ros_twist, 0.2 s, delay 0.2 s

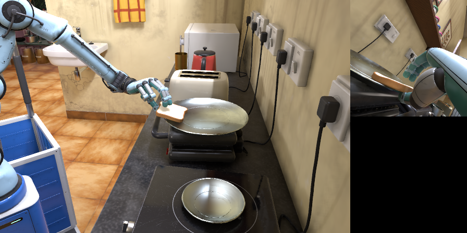R 538 567 958, 81 8 -59, 58 6 81, 35, tips 18 29 148, 28 82 149, 7 82 149, -12 47 79, -25 47 71. Camera 1283 49 1362, -71 55 -44, 61 79 0

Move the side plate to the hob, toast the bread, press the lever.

twist: {linear: {x: -0.006, y: 0.000, z: -0.005}, angular: {x: 0.00, y: 0.00, z: 0.00}}
gripper: {position: 0.027}
thumb: {thumb_x: 0.001, thumb_y: 0.031, thumb_z: 0.000}
index: {index_x: 0.000, index_y: -0.026, index_z: 0.000}
middle: {middle_x: 0.000, middle_y: -0.022, middle_z: -0.002}
ring: {ring_x: 0.000, ring_y: 0.000, ring_z: 0.000}
little: {little_x: 0.000, little_y: 0.000, little_z: 0.000}
